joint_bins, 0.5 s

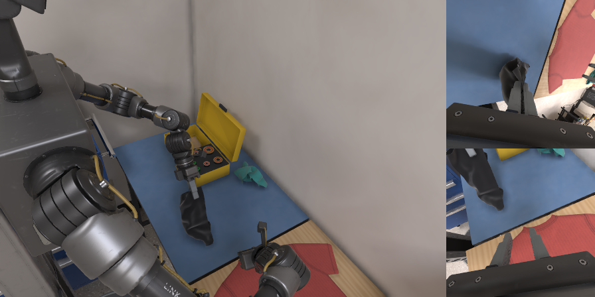R joints 29 44 -43 88 -62 -4 28, 478 -240 151, 13 63 -77, 98 -21 0, 33. L joints 44 27 -68 96 -62 -22 135, 439 56 156, 2 -51 -86, -1 -86 51, 2. Torso joints 930. Base. Camera 88 -672 1072, 41 64 -65, 85 -52 3

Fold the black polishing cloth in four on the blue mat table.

130 116 120 131 129 102 139 77 110 143 132 104 154 157 83 12 128 128 128 128
